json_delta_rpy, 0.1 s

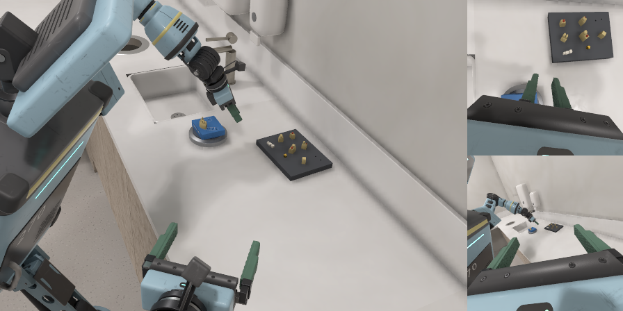R 489 -151 400, 3 100 -7, 100 -3 1, 110. L 356 638 104, 44 21 -87, 41 -91 -1, 28. Base. Camera 604 -612 917, -16 78 -61, 97 23 5

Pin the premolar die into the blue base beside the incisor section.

{"left": {"position": {"x": 21.9, "y": 0.6, "z": -0.2}, "rotation": {"roll": -0.1, "pitch": 0.1, "yaw": -3.7}}}
